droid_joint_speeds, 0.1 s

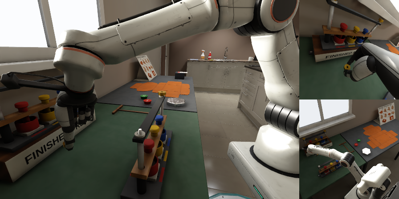R joints -15 30 79 -58 67 74, 775 80 71, 12 7 -99, 55 -84 0, 9, tips 21 46 176, 22 90 178, 9 63 89, -14 60 80, -31 60 72. Torso joints 411. Base. Camera 509 453 337, 4 -94 -33, -100 -4 0

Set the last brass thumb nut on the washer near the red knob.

[0.08, -0.72, 0.66, 0.76, -0.76, -1.16, 1.00, 0.000, 0.000, 0.000, 0.000, 0.000, 0.000, 0.000, 0.000, 0.000, 0.000, 0.000, 0.000, 0.000, 0.000, 0.000, -0.001, 0.000, 0.000, 0.00]
